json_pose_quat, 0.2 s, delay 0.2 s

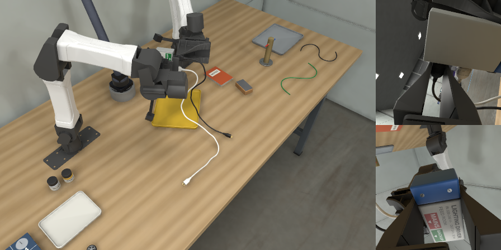R 243 -12 216, -49 83 -28, -87 -49 5, 55. L 269 33 280, 51 -81 27, 11 -25 -96, 19. Camera 793 -588 865, -41 53 -74, 79 62 0
{"right": {"position": [0.243, -0.012, 0.216], "rotation": [0.286, -0.683, 0.414, 0.529], "gripper": 0.055}, "left": {"position": [0.269, 0.033, 0.280], "rotation": [0.206, -0.177, 0.576, -0.771], "gripper": 0.019}}

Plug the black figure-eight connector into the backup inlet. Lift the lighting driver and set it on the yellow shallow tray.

{"right": {"position": [0.245, -0.011, 0.216], "rotation": [0.286, -0.686, 0.414, 0.526], "gripper": 0.045}, "left": {"position": [0.265, 0.030, 0.281], "rotation": [0.210, -0.176, 0.576, -0.770], "gripper": 0.009}}
